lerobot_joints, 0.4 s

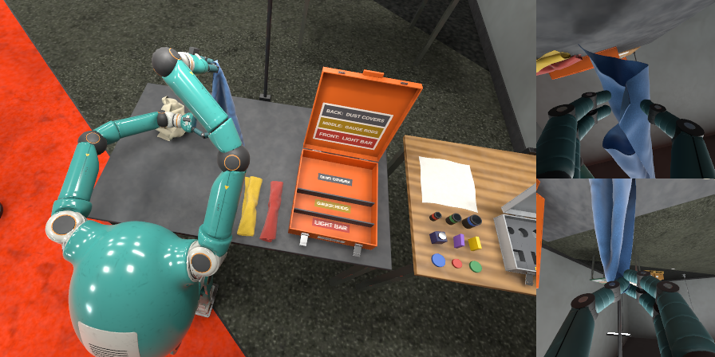R joints 162 47 -78 60 73 -99 -35, 650 -127 480, 76 -20 -62, 25 97 0, 0, tips 0 -4 145, 12 5 147, -12 5 148. L joints 122 43 -105 61 -144 -50 134, 665 -94 135, 5 -100 -2, 94 4 33, 40, tips 0 29 146, 12 -28 146, -12 -28 146. Torso joints 317. Base. Camera -64 -411 1124, 46 4 -89, 17 -98 5
{"right_j1.pos": 162.5, "right_j2.pos": 46.9, "right_j3.pos": -77.6, "right_j4.pos": 60.1, "right_j5.pos": 72.9, "right_j6.pos": -98.9, "right_j7.pos": -35.0, "right_grip.pos": 0, "right_thumb_x.pos": 0.0, "right_thumb_y.pos": -4.3, "right_thumb_z.pos": 145.4, "right_index_x.pos": 11.5, "right_index_y.pos": 5.4, "right_index_z.pos": 147.1, "right_middle_x.pos": -11.5, "right_middle_y.pos": 4.9, "right_middle_z.pos": 148.1, "left_j1.pos": 122.4, "left_j2.pos": 43.1, "left_j3.pos": -104.6, "left_j4.pos": 60.6, "left_j5.pos": -143.6, "left_j6.pos": -50.4, "left_j7.pos": 134.3, "left_grip.pos": 31, "left_thumb_x.pos": 0.0, "left_thumb_y.pos": 29.0, "left_thumb_z.pos": 145.6, "left_index_x.pos": 11.5, "left_index_y.pos": -27.5, "left_index_z.pos": 146.3, "left_middle_x.pos": -11.5, "left_middle_y.pos": -28.0, "left_middle_z.pos": 146.3, "t1.pos": 317.3, "forward.pos": 0.0, "left.pos": 0.0, "turn_left.pos": 0.0}

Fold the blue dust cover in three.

{"right_j1.pos": 162.5, "right_j2.pos": 46.9, "right_j3.pos": -77.6, "right_j4.pos": 60.1, "right_j5.pos": 72.9, "right_j6.pos": -98.9, "right_j7.pos": -35.0, "right_grip.pos": 0, "right_thumb_x.pos": 0.0, "right_thumb_y.pos": 9.3, "right_thumb_z.pos": 138.9, "right_index_x.pos": 11.5, "right_index_y.pos": -5.1, "right_index_z.pos": 142.0, "right_middle_x.pos": -11.5, "right_middle_y.pos": -9.4, "right_middle_z.pos": 141.6, "left_j1.pos": 122.4, "left_j2.pos": 42.3, "left_j3.pos": -104.6, "left_j4.pos": 59.7, "left_j5.pos": -143.7, "left_j6.pos": -50.7, "left_j7.pos": 134.5, "left_grip.pos": 28, "left_thumb_x.pos": 0.0, "left_thumb_y.pos": 24.9, "left_thumb_z.pos": 145.6, "left_index_x.pos": 11.5, "left_index_y.pos": -23.5, "left_index_z.pos": 146.3, "left_middle_x.pos": -11.5, "left_middle_y.pos": -24.0, "left_middle_z.pos": 146.3, "t1.pos": 317.4, "forward.pos": 0.0, "left.pos": -0.1, "turn_left.pos": 0.0}
